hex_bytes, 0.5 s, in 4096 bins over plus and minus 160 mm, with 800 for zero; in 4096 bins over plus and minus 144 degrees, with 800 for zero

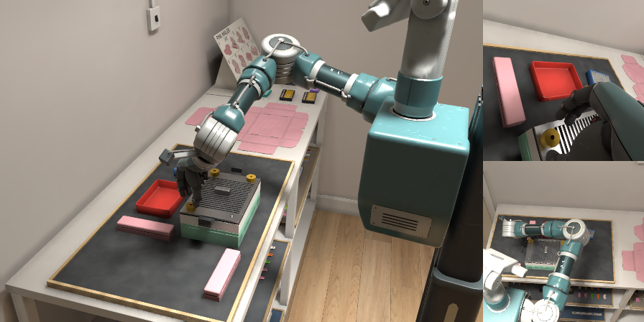R -112 612 944, 0 100 0, -49 0 87, 40, tips 15 20 124, 24 74 125, 7 75 125, -10 40 66, -21 39 60. Base. Camera 743, 1 48 88, 100 -2 0

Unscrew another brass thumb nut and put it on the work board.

80080F8ED800800800B1B80C8837F37F47C27F37F37BF7F480080A7F17FD80E7F2800800800
